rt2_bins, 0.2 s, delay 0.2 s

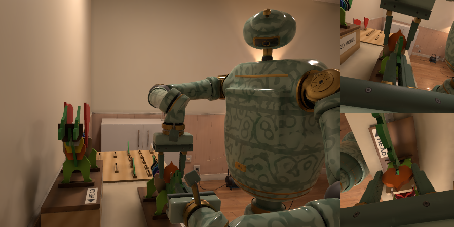R 443 39 160, 1 1 -100, 98 -17 1, 51. L 462 144 160, -17 -98 1, -98 17 0, 6. Base. Camera 745 693 428, -40 -91 -12, -92 40 4

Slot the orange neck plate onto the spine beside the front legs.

0 129 128 124 128 128 128 160 128 128 128 128 128 128 255 128 128 128
